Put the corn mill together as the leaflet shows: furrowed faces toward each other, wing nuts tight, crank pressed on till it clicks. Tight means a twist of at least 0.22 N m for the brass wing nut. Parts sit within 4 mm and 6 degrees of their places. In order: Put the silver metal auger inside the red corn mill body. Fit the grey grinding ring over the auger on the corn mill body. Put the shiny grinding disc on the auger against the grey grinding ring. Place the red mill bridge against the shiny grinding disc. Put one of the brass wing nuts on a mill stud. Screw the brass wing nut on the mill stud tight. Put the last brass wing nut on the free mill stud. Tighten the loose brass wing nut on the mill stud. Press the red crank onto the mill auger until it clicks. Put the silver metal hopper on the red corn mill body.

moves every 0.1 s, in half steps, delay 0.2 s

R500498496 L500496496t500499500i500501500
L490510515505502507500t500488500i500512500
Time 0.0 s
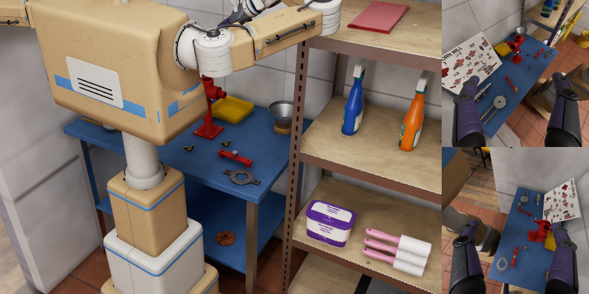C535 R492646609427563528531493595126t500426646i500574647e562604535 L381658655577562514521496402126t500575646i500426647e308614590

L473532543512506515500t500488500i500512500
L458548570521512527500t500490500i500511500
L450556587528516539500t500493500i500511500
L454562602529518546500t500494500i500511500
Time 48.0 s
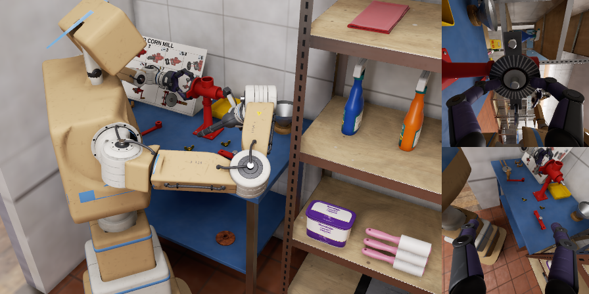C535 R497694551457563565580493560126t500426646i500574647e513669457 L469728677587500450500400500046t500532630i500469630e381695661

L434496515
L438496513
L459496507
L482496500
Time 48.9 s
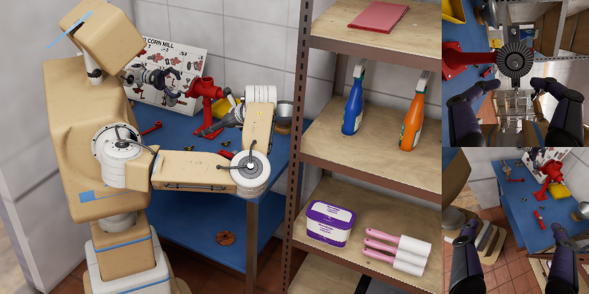C535 R497694551457563565580493560126t500426646i500574647e513669457 L454728681587500450500400500046t500532630i500469630e375695659

Lt500514513i500482514
Lt500528515i500468515
Lt500534510i500466509
Lt500522504
Lt500514499i500489500
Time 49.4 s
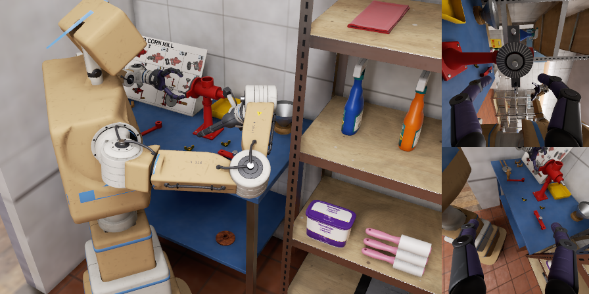C535 R497694551457563565580493560126t500426646i500574647e513669457 L454728681587500450500400500095t500554646i500443646e375695659

Li500497500
hold
hold
R498490496e499496506 L496490498e502494500
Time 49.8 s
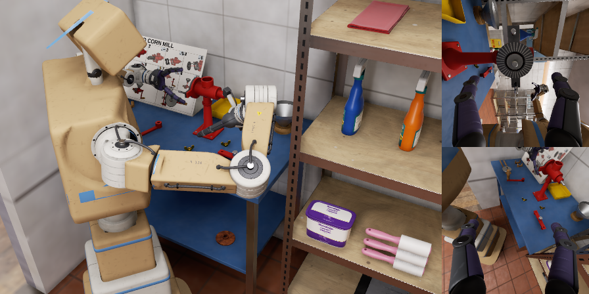C535 R497694551457563565580493560126t500426646i500574647e513669457 L454728681587500450500400500126t500574646i500426647e375695659

R498480496e499488508 L496478498e504484500
R498468498e499478510 L498466496e506474499
R498458498e499468510 L499456494e506466499
R496448498e499460512 L498446496e502458500
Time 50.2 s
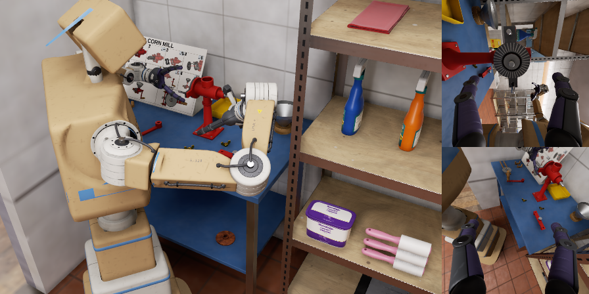C535 R497691551457563565580493560126t500426646i500574647e513668458 L454726681587500450500400500126t500575646i500426647e375694659

R496446498e499458510 L498444496e500456500
R498452496e499458508 L498450496e504460500
R498460496e499462506 L496456496e506466499
R498456498e499462508 L498454496e506464499
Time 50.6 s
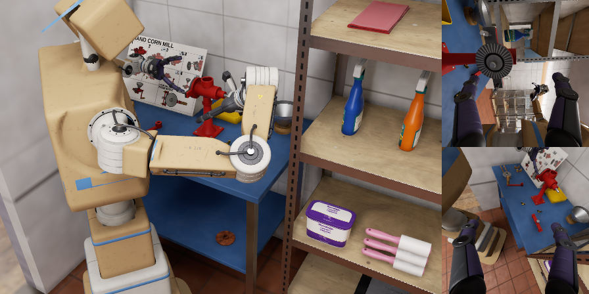C535 R497681551457563565580493560126t500426646i500574647e513660459 L454715681587500450500400500126t500575646i500426647e374685659

R498456498e499460508 L498454496e504462500
R498460496e499464506 L498458496e506466499
R498458496e499462506 L498456496e506464499
R498458496e499462506 L498458496e506464499
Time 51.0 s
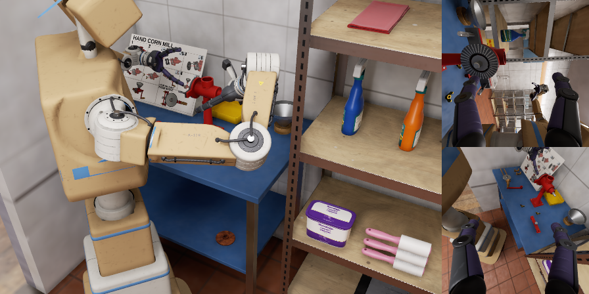C535 R497672551457563565580493560126t500426646i500574647e513652460 L454706681587500450500400500126t500575646i500426647e375676659

R498458498e499460506 L498456496e506464499
R496460498e499462506 L496458496e506466499
R496458496e499464506 L496456496e506464499
R498458496e499462506 L498456496e506464499
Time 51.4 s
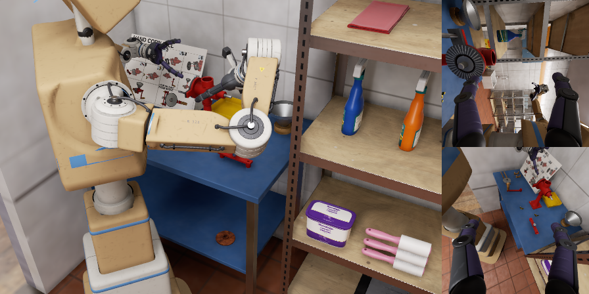C535 R497663551457563565580493560126t500426646i500574647e513644461 L454698681587500450500400500126t500575646i500426647e375668659

R498460496e499462506 L498458496e508464499
R498462496e500462504 L498460496e510466497
R498468498e500466502 L498466496e515470496
R498480496e500478502 L498478496e512484497
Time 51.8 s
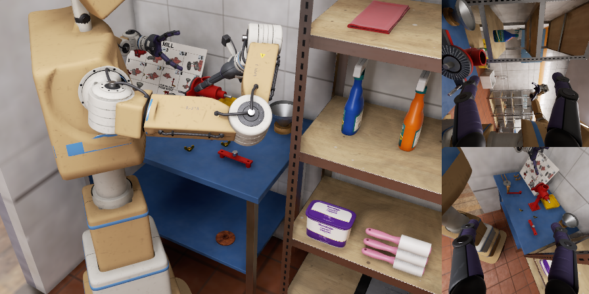C535 R497655551457563565580493560126t500426646i500574647e513636461 L454689681587500450500400500126t500575646i500426647e376660658

Le508496499
hold
hold
hold
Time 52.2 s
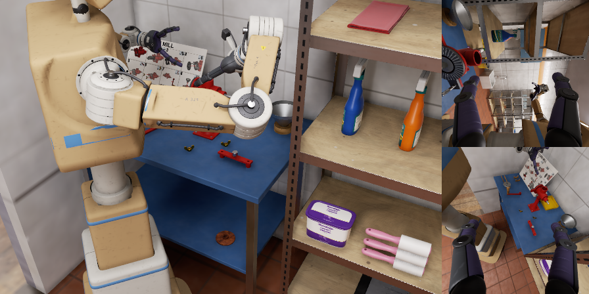C535 R497652551457563565580493560126t500426646i500574647e513631461 L454686681587500450500400500126t500575646i500426647e377656658

hold
L472500501507496507500t500492500i500508500
L445506504515490514500t500488500i500512500
L425516504520486516500t500489500i500511500
L417528501524486519500t500496501i500502501
